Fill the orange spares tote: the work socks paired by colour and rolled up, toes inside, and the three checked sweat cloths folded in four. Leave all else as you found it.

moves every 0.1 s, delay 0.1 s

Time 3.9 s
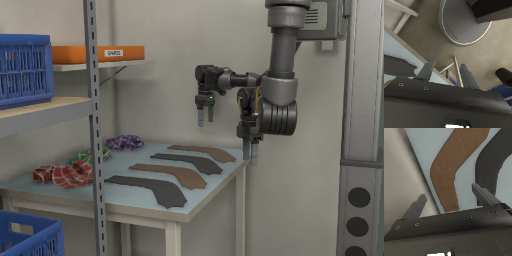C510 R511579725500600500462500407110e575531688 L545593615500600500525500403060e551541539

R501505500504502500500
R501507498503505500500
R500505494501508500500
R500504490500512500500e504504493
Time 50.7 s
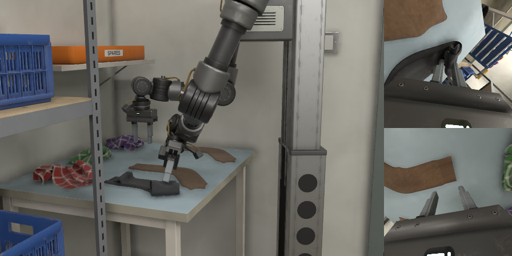C510 R448586670500600500407500538050e525540681 L474601587478572434514435425020e501532554

L498485511512500503500
L498484508515500503500
L499486502516500503500
L500488497517500503500
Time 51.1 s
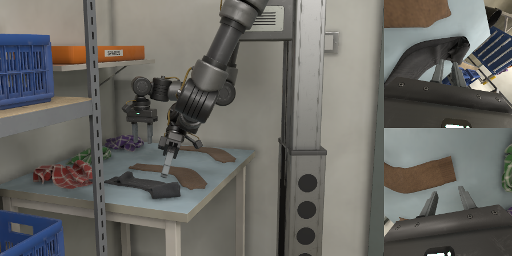C510 R448586670500600500407500538050e525540681 L473595590475582448516451414020e499531546

L501491495517500503500
L502494493518500503500
L502498492518500503500
L502500491518500504500
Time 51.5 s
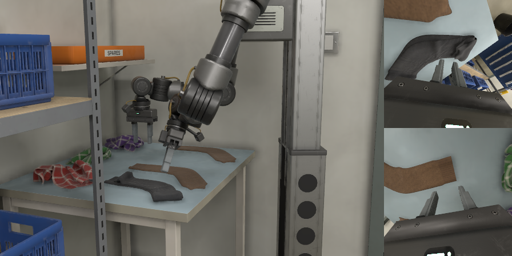C510 R448586670500600500407500538050e525540681 L474592588472591469518474405020e504530531

L502500491517500504500
L502499491517500503500
L502499491517500503500
L501499493514500503500
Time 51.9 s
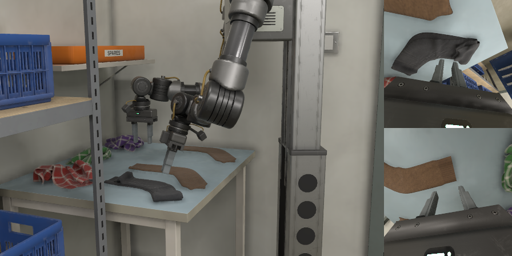C510 R448587669500600500407500538050e525540681 L474592584468594491518497402020e520532520

L501499493510500503500
L500500495506500502500
L500501496504500502500
hold
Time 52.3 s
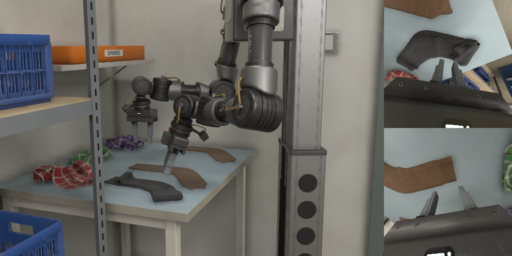C510 R448586670500600500407500538050e525540681 L475592582465594501518508402020e538535520

hold
hold
L500501499503500500510
L501503494506500501500
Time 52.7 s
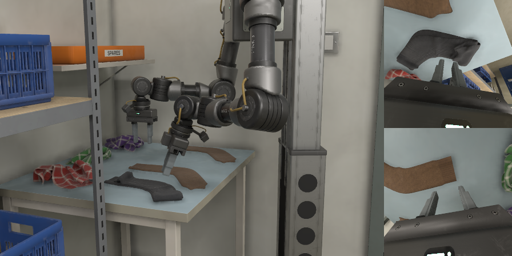C510 R448586669500600500407500538050e525540681 L474592582465593502518509402020e539535520

L504507488509500502500
L506509482510500503500e563499531
L507511479512500503500e545496521
L507512478513500503500e527494505
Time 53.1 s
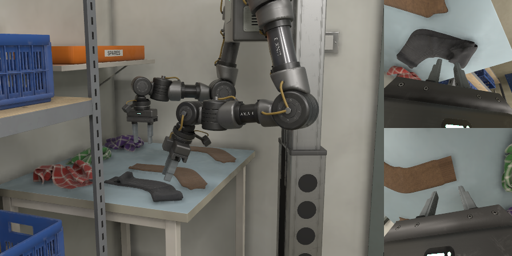C510 R448586670500600500407500538050e525540681 L476595578462592513518521404030e562536532

L507513479514500502500e516493493
L508512480515500502500e508492482
L506512484514500502500e503493481
L502514491510501502500e499497488
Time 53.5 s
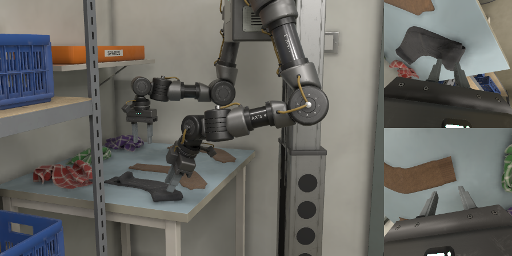C510 R448586669500600500407500538050e525540681 L479600569459585532517542411030e570533529

L497514499506501501500
L494513504
L495509505501500500500
L496506505
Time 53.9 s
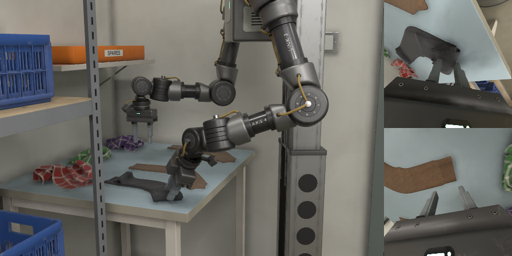C510 R448586669500600500407500538050e525540681 L478605569459583537516547413030e568533528

L498503503
hold
hold
hold
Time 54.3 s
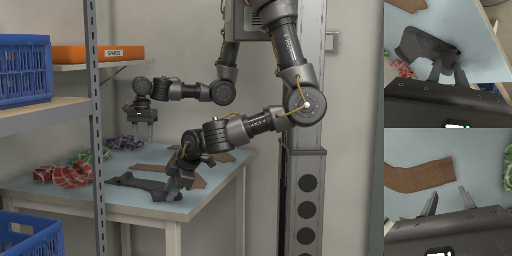C510 R448586669500600500407500538050e525540681 L477605569458583537516547413030e567534529

L499502502500500500497
hold
hold
hold
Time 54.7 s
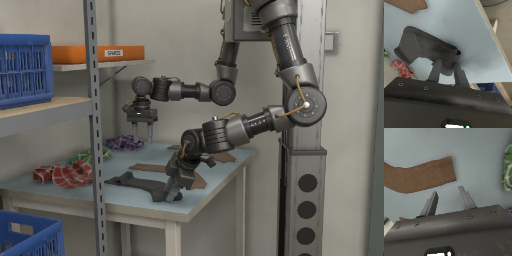C510 R448586669500600500407500538050e525540681 L477606569458583537516546413027e567534529

L499501501501500500497
hold
L499500501500500500497
hold
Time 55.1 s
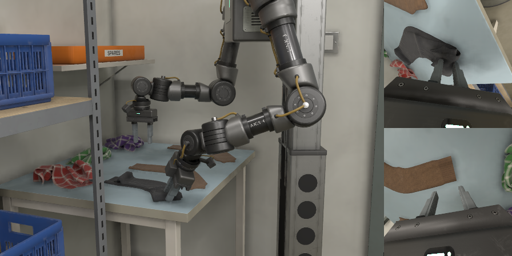C510 R448586670500600500407500538050e525540681 L477606570459583537516547413021e567534529

L500500500500500501497
hold
L501500500500500500497
hold
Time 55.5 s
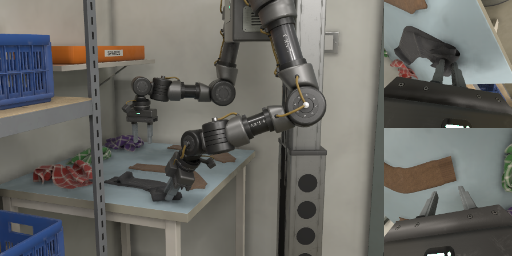C510 R448586670500600500407500538050e525540681 L477606570458583537516547413015e567534529

L499500500500500500497
hold
L500500500500500500497
hold
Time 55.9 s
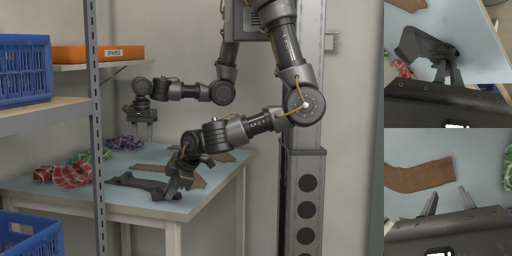C510 R448586669500600500407500538050e525540681 L477606570458583537516547413009e567534529

L501500500500500500497
L500500500
hold
hold
L500500500500500500497
